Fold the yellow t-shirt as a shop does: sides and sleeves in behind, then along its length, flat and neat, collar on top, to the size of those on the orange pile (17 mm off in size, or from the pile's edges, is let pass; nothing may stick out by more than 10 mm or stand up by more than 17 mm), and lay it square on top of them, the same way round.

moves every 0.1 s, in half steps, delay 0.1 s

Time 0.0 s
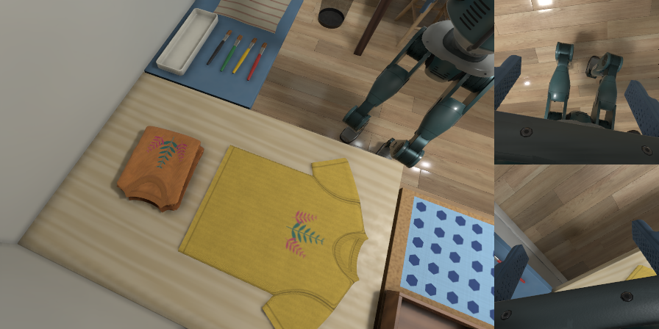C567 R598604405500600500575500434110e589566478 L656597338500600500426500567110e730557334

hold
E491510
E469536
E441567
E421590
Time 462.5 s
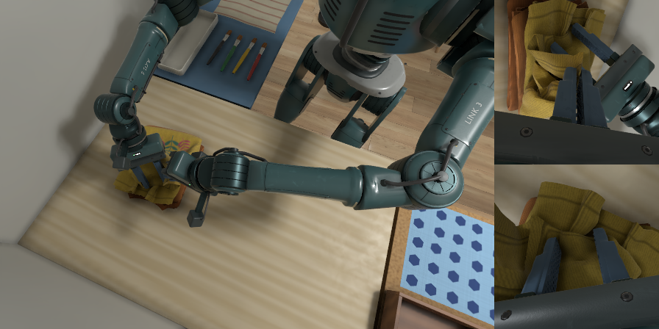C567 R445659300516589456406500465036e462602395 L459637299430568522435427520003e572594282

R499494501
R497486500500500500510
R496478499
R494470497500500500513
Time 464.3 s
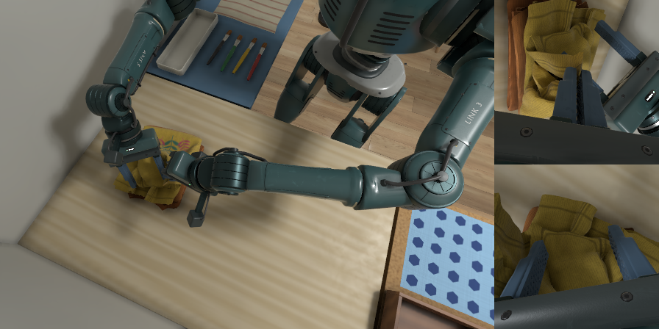C567 R444652299512588454406495467064e460599396 L459637299430568522435427520003e572594282

R497512500497502508500
hold
R500502500499500501500
hold
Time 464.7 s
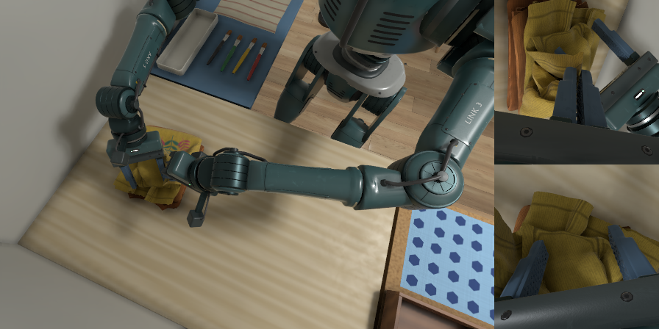C567 R443654299506588453406490469064e460600397 L459637299430568522435427520003e572594282

hold
R500500500
R499500501500496500495
R499498504500492500500
R497498506500486500493
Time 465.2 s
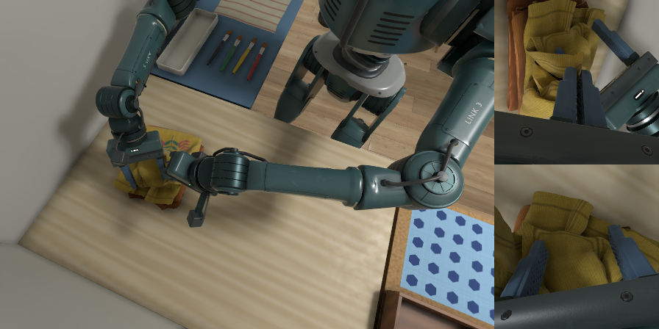C567 R443654299507588452406490468060e460600398 L459637299430568522435427520003e572594282

R494498508500484500500
R494502508500484500496
R496504507500486500500
R497508506500492500500
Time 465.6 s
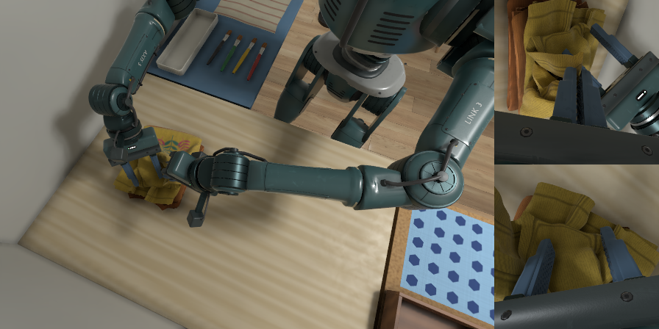C567 R442654301512588453410489458049e460600397 L459637299430568522435427520003e572594282

R497508503
R499510501
R500508500
R500508500
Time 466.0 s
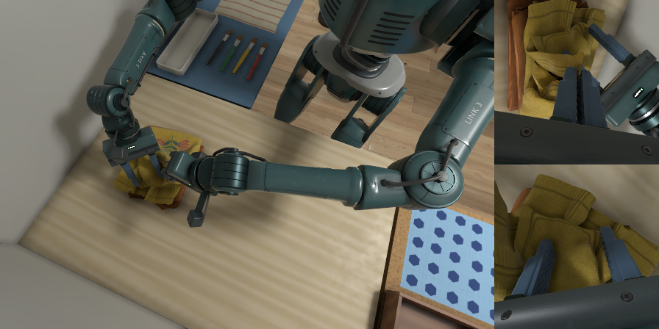C567 R441655301513588454412489455049e460601397 L459637299430568522435427520003e572594282

R500506500
R500506500
R500506500
R500506500
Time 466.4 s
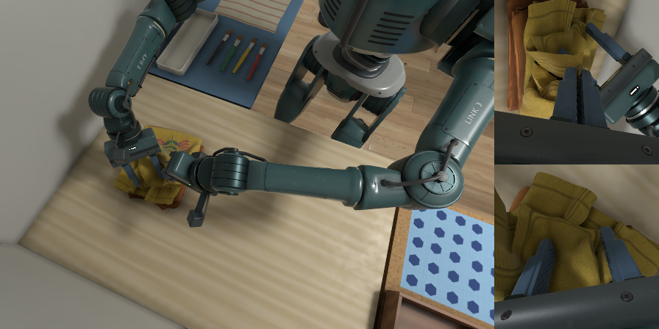C567 R442657301513588454412489455049e460601397 L459637299430568522435427520003e572594282

hold
R500504500
R500504500
R500504500
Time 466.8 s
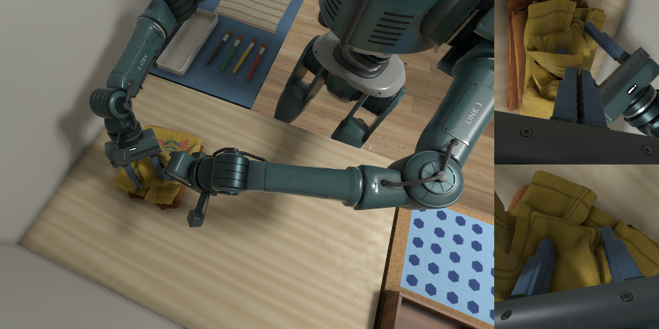C567 R442657301513588454412489455049e461602397 L459637299430568522435427520003e572594282

R500504500
R500506500
R500506500
R500500500
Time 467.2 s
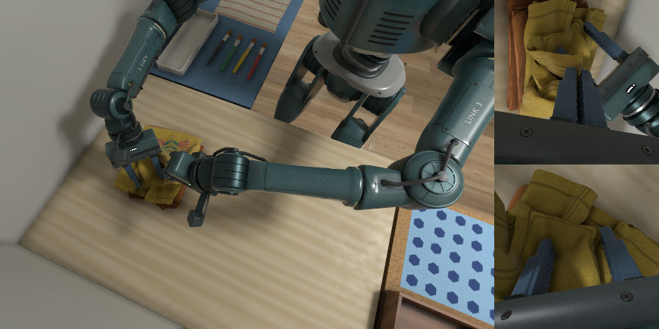C567 R441658301513588453412489455049e461602397 L459637299430568522435427520003e572594282

hold
hold
hold
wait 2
R503502500501498501496
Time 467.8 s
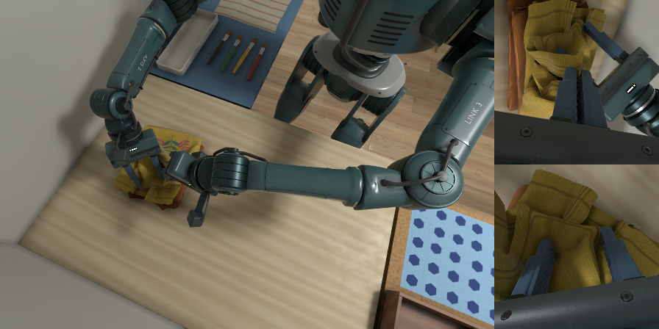C567 R442658301513588454412490455049e461602397 L459637299430568522435427520003e572594282

R504502501501498501490
R504502501
R504502501499500501496
R506502503
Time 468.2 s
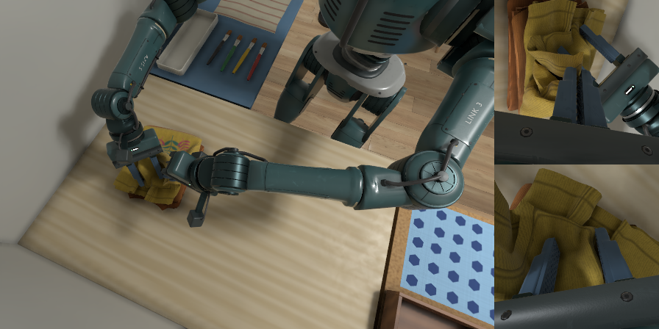C567 R442658302513588454412489454035e461602397 L459637299430568522435427520003e572594282

R504502504499500501494
R506502503500500503500
R504502501499500504495
R506502503499500504500
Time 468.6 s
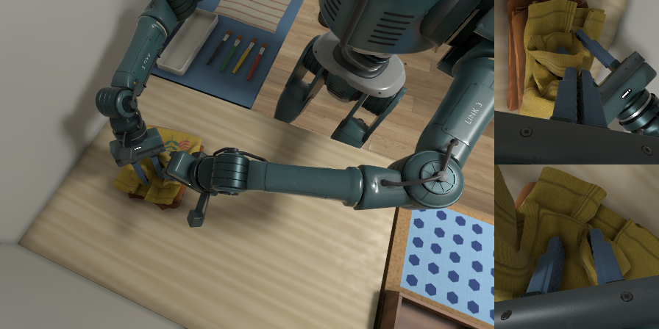C567 R444658302512588454412487454025e460602399 L459637299430568522435427520003e572594282

R506502503497500503497
R504502501497500503500
R504502501
hold
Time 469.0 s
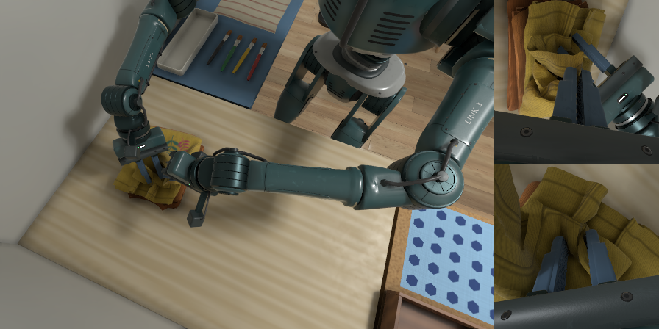C567 R444658303510587452413484454021e459602401 L459637299430568522435427520003e572594282

hold
R500502500
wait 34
R500500500503500494497
R500498500503500489500
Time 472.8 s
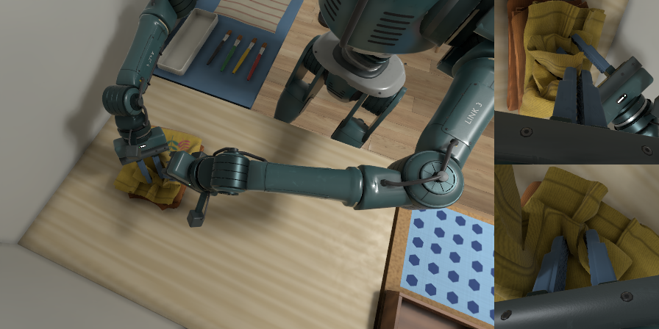C567 R445658303510587452412485454021e459602402 L459637299430568522435427520003e572594282

R497496503501500484500
R494494506499500484497
R494496508497500486500
R494498508496500487495
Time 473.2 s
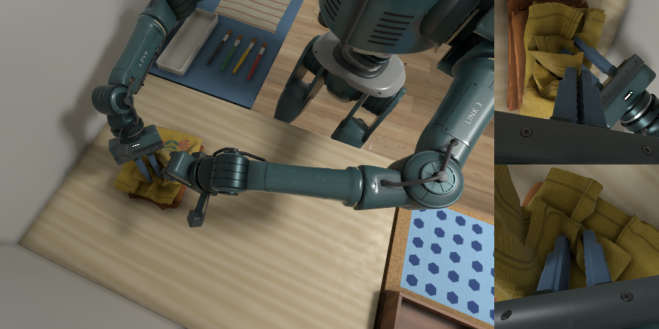C567 R444657304519586452411494454015e460603400 L459637299430568522435427520003e572594282

R496498507499500490500
R499500504501500493500
hold
hold
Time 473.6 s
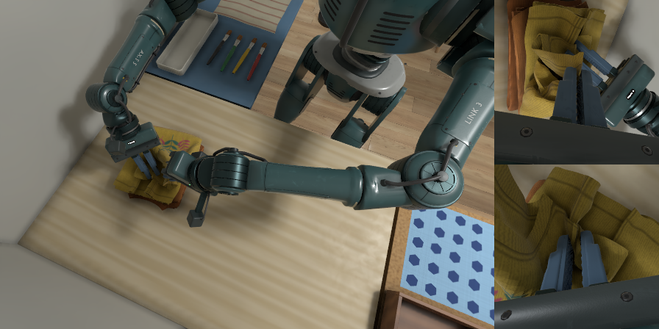C567 R444657305525584452411500454011e460603400 L459637299430568522435427520003e572594282

hold
R499500499500500500497
R499500499500500500497
R500500500500500500504
hold
R500500500500500500490
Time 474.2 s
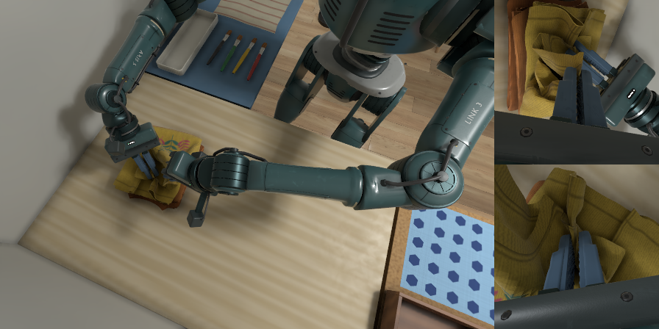C567 R443657305525584452411500454007e460603400 L459637299430568522435427520003e572594282

hold
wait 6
R500498500
R500496500
R499490501
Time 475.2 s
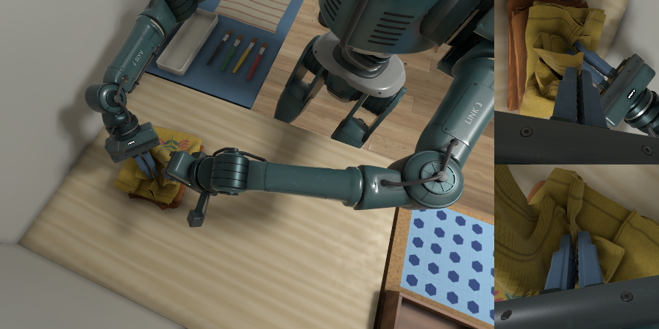C567 R444657305525584452411500454005e460603400 L459637299430568522435427520003e572594282

R499486501
R500484500
R501484499
R500484500
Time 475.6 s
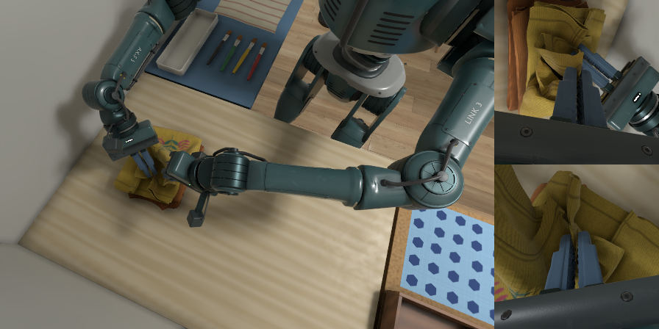C567 R443654305525584452411500454005e460602400 L459637299430568522435427520003e572594282

R500488500
R500492500
hold
hold
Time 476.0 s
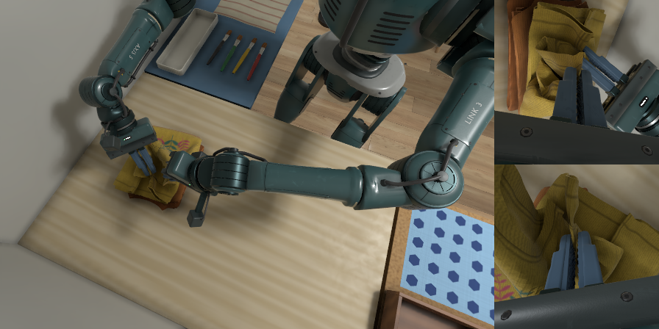C567 R443652305525584452411500454005e459601401 L459637299430568522435427520003e572594282

hold
hold
R501506499506500503500
R504512499510500504500
R507516496507500504500
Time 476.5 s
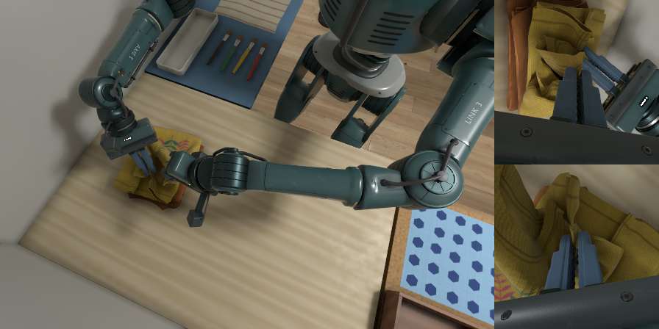C567 R444652305524585454411500454005e459601400 L459637299430568522435427520003e572594282

R508520497
R508520497
R508518497500500500510
R506512497500500500503
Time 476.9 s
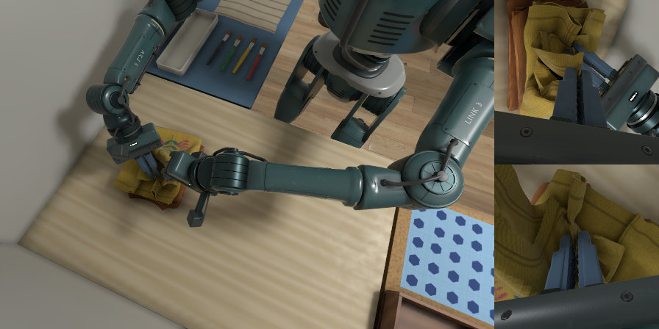C567 R445656304523587456411500454007e460602398 L459637299430568522435427520003e572594282

R503508497500500500503
R499504499
R496504499500500500510
R494502497
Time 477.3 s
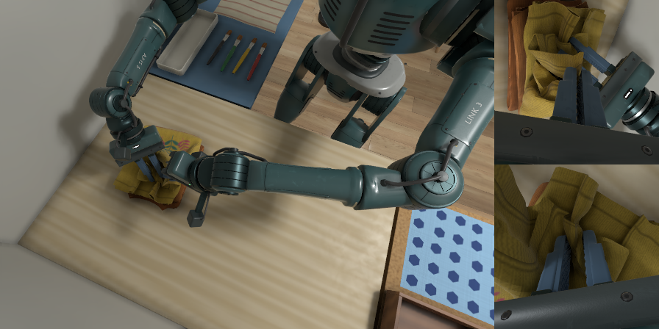C567 R446658304523587456411500454020e461602398 L459637299430568522435427520003e572594282

R494502497500500500511
R493500496
R493498496500500500505
R494496497
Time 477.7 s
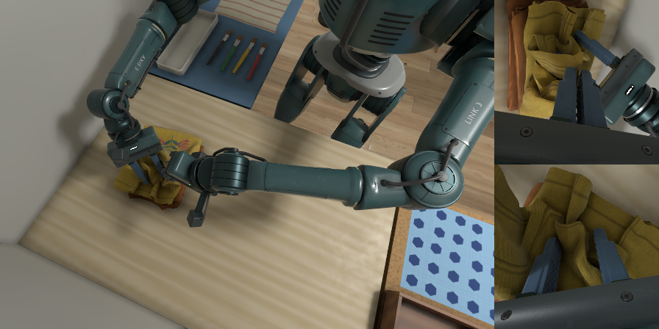C567 R444658303523587456411500454039e461602396 L459637299430568522435427520003e572594282

R496492499500500500504
R492484503
R489474508501500499507
R484468515506506489500
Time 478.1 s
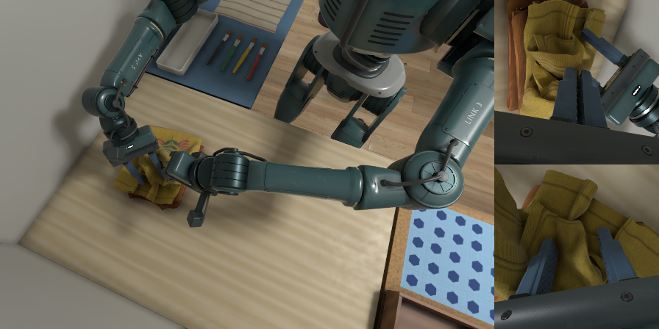C567 R443655303523587456411500454047e461601396 L459637299430568522435427520003e572594282

R480464520509512480505
R474464520511514475500
R473466521511514475504
R477472520510514476500
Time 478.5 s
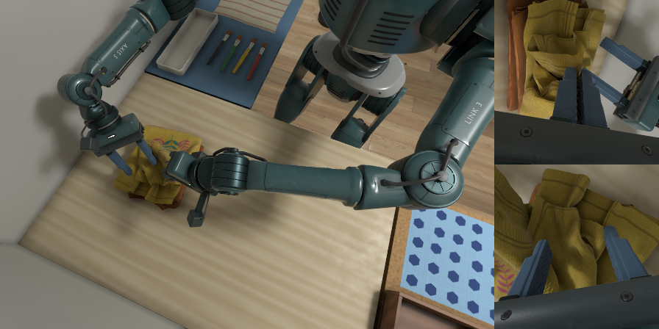C567 R438648307533585459409516462059e461598394 L459637299430568522435427520003e572594282

R480480517509514477500
R484486510507510482500
R491492506506506486500
hold
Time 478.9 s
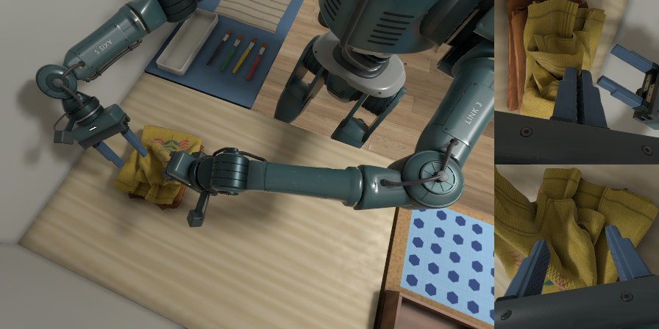C567 R435644310542582461410532471059e463594387 L459637299430568522435427520003e572594282

hold
hold
R500502503500500503500
R503506503499500504496
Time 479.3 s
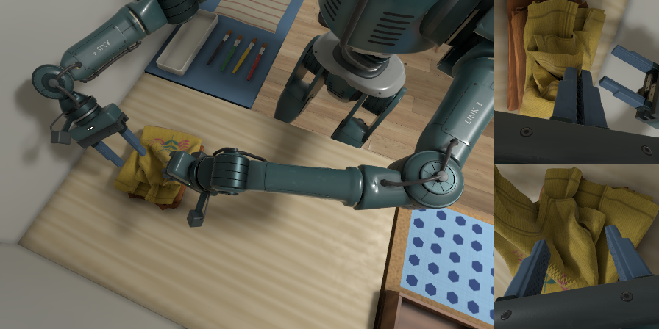C567 R434644310543581461410534471059e464593384 L459637299430568522435427520003e572594282

R503508503497498508500
R506510503497496511493
R507508501496496513500
R508510503494498511497
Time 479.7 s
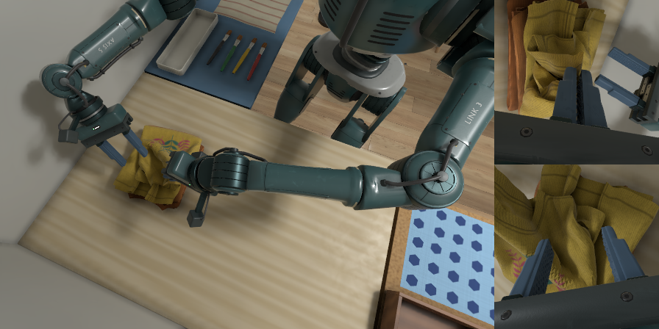C567 R435645311538584461409527469052e461595391 L459637299430568522435427520003e572594282

R507510504494498511500
R506510503497498511500
R507508501497498511500
R507506501497496508497
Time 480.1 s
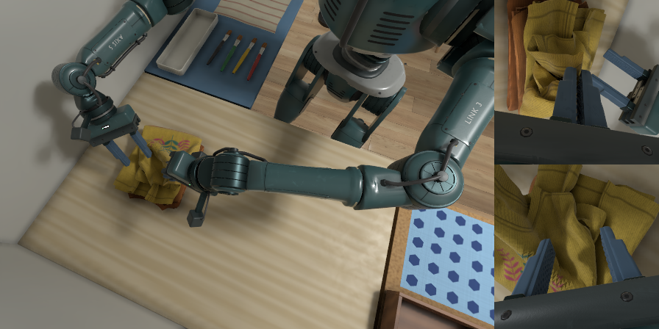C567 R436647312532585459407519468049e459597398 L459637299430568522435427520003e572594282

R503504503497498506500
R501504501
R500502500499500501500
hold
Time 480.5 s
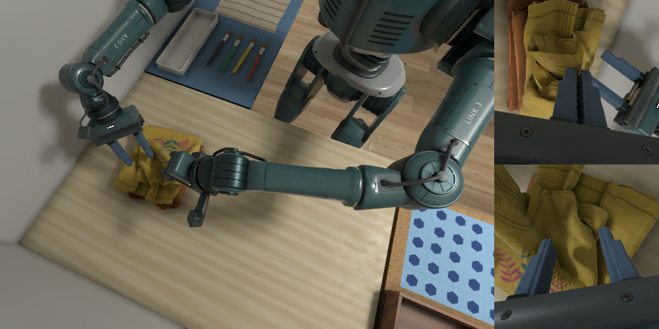C567 R437648312529586457407514466046e458598401 L459637299430568522435427520003e572594282

R500500500
hold
R501502501501498501497
R503506500500494503500
R506512497497488506496
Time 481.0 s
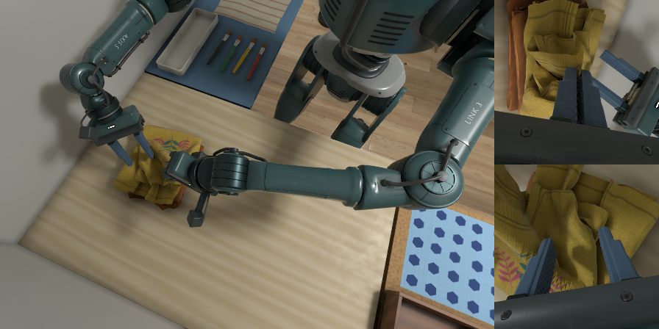C567 R437648312528586458407513465043e458598401 L459637299430568522435427520003e572594282

R506518497497490506500
R504520499497494506500
R501520499
R501516499
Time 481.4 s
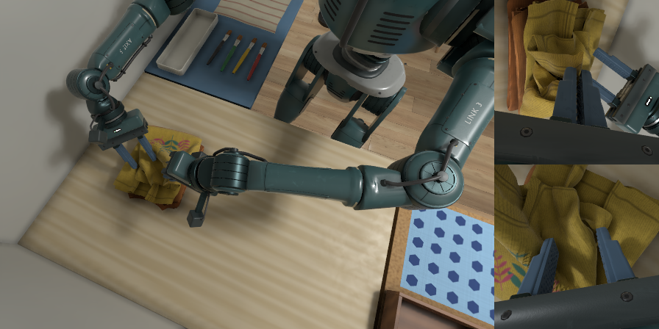C567 R438652312527586458409509459041e459600401 L459637299430568522435427520003e572594282

R501512499
R500508500
hold
hold
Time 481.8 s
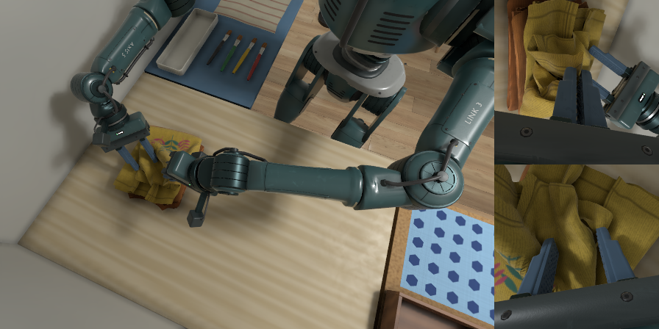C567 R438655312527586458409509459041e459601401 L459637299430568522435427520003e572594282

hold
R501498499500498500491
R500498497500498500484
hold
hold
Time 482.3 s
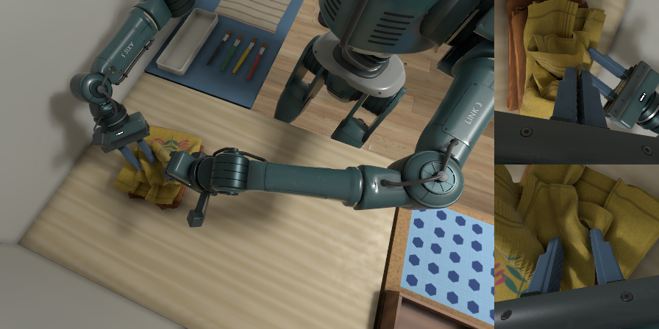C567 R439654311528586458409509458025e459601400 L459637299430568522435427520003e572594282

hold
R500500500500500500493
hold
hold
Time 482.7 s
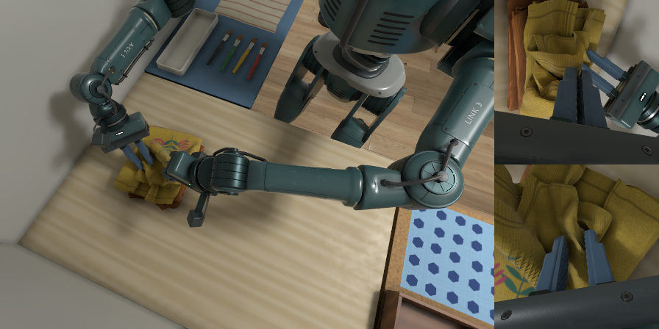C567 R438654311528586458409509458018e459601400 L459637299430568522435427520003e572594282

hold
R500500500500500500494
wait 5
R500502503500500500495
R500502503500502500494
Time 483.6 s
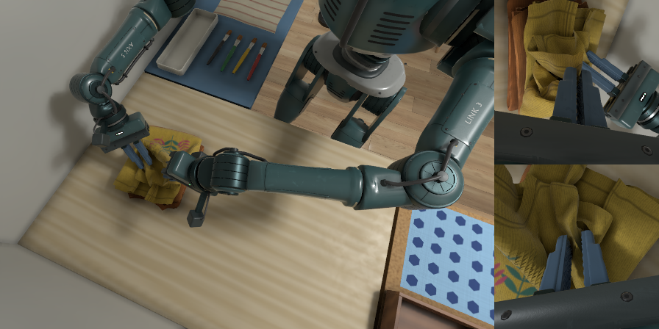C567 R439654311528586458409509458012e459601400 L459637299430568522435427520003e572594282

R501502501500502500494
R500500500
hold
hold
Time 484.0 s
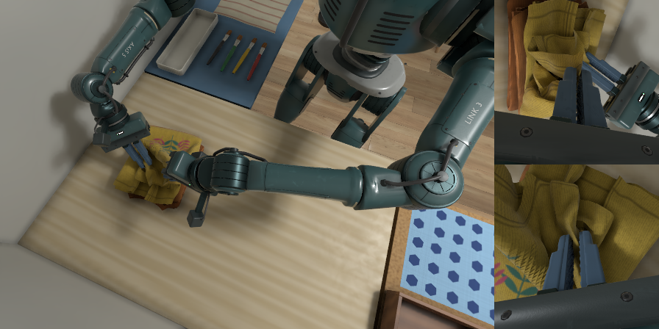C567 R439655312527586458409509459005e459601401 L459637299430568522435427520003e572594282

hold
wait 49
R500496500
R500490500
R500484500
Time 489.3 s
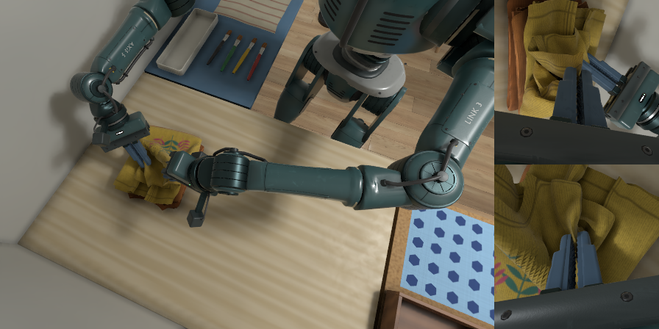C567 R439654311527586458409509459004e459601401 L459637299430568522435427520003e572594282

R499482501
R497478500
R497478500
R497480500
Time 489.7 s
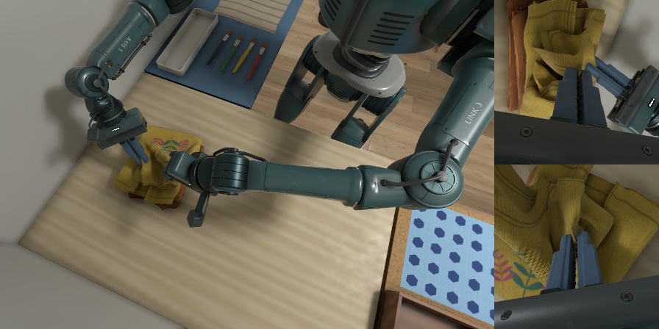C567 R438650311527586458409509459004e458599401 L459637299430568522435427520003e572594282

R497484503
R499490501
hold
hold
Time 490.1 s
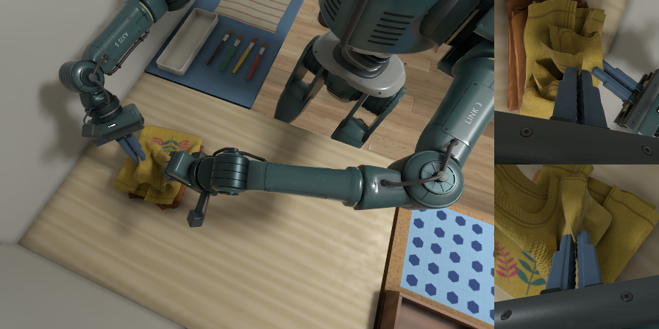C567 R438647312527586457409509459004e458598402 L459637299430568522435427520003e572594282

R500500500
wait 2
R499498501499502499500 L500498500
R500494503497504497500 L500496503
R500490506496508496500 L501494504501500501500
R499486507494510494500 L501492504500500503500
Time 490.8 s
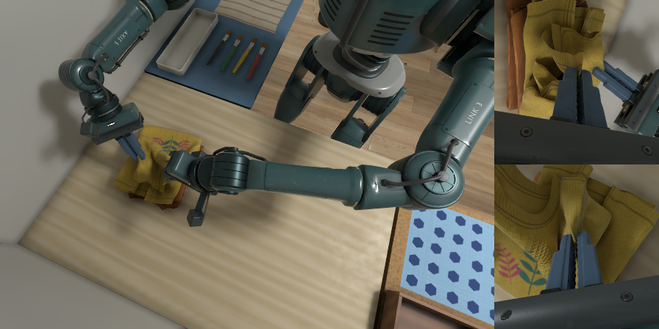C567 R438646312528585456408509461004e458598403 L459636299430568523435427520003e572594282

R497486508493512493500 L500492503500500503500
R497488506492510491500 L499492504
R497490506493510493500 L499492504501500501500
R497490506493512493500 L499494504500500503500
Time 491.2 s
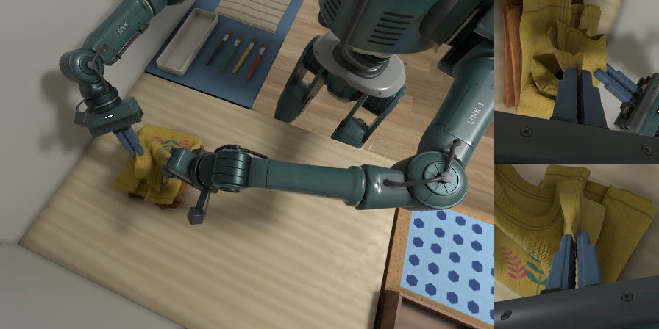C567 R437643314528581449406513468004e457598408 L459635300429567523436426520003e573594282

R496492507494512491500 L500496503
R494494506494512491500 L500498503500500503500
R494494503496512493500 L499498501
R494496506496512493500 L499498501501500501500
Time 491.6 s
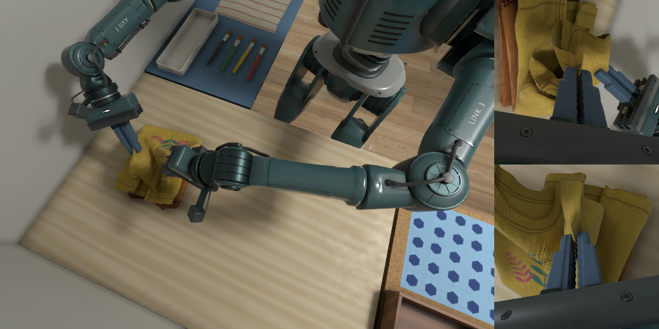C567 R436642315528578444405516475004e456599412 L459634301428566523438425520003e574594282

R494496506496512493500 L499498501501500501500
R493496507499514493500 L499500501501500501500
R493496504499512493500 L500498500500500503500
R493498504496512493500 L500498500501500504500
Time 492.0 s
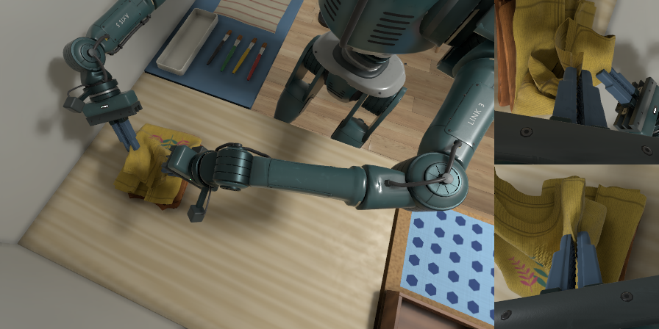C567 R435641316526575439404521484004e456600415 L459633301427564523439424520003e574594282

R493498504496514493500 L499500501
R493498507499514493500
R494496506499512493500 L500498503501500501500
R493498504496512493500
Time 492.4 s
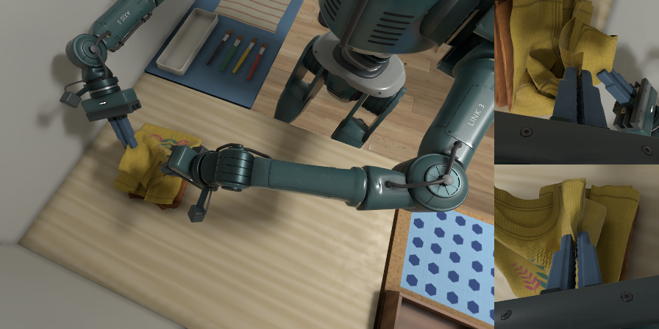C567 R433640317524572436404526493004e456600418 L459633301426563524440422519003e574595281

R493498504496514493500 L499500501500500503500
R493498504499512493500 L497500500500500503500
R493498504499512493500 L499500501500500503500
R493500504497514494500 L500498500501498504500
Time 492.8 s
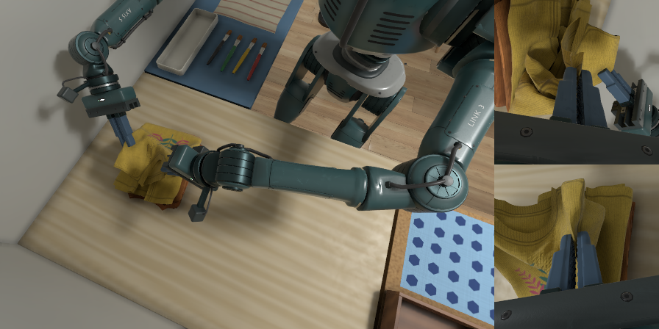C567 R432640318522570432405531501004e456601421 L458633302425562524441421519003e574595281

R493502504497514494500 L499500501
R494500503497514494500 L497502500501500501500
R494500503497514494500 L497502500501502501500
R494502506497512494500 L497500500501500504500
